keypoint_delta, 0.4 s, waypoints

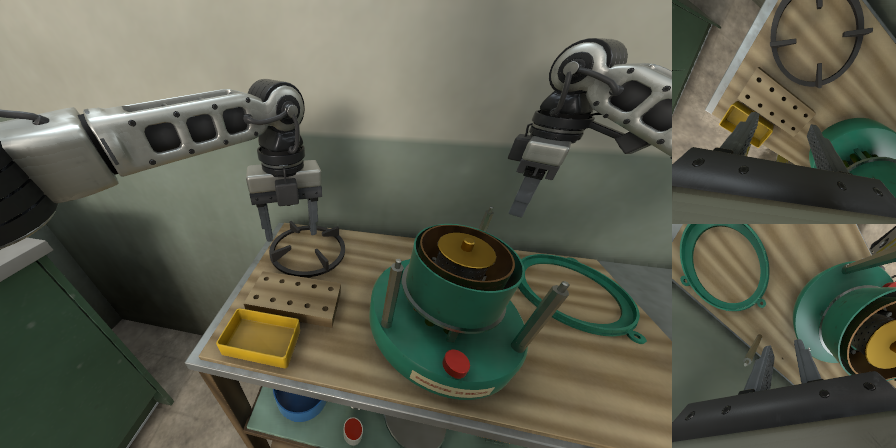R 328 232 389, 0 100 -1, -65 -1 -76, 30. L -82 276 372, 0 100 0, 97 0 24, 68. Base. Camera 458, 0 58 82, 100 0 0

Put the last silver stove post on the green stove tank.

R514519556456500514542501492 L500499500505500501496500499 B500500500
